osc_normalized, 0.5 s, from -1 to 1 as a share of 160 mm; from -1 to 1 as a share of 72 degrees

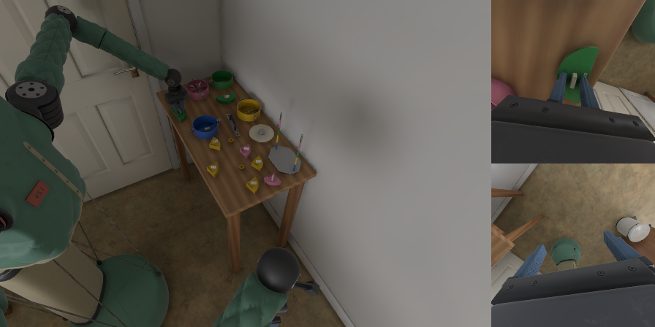R 761 -307 326, 0 0 -100, 0 -100 0, 110. L 406 766 38, 0 0 -100, -84 -54 0, 26. Base. Camera 672 -508 1129, 5 63 -78, 100 -6 2

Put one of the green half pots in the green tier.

[-0.002, -0.001, 0.001, 0.000, 0.000, 0.000, -1.00, -0.003, -0.005, -0.001, -0.001, 0.001, 0.007, 1.00, 0.000, 0.000, 0.000]
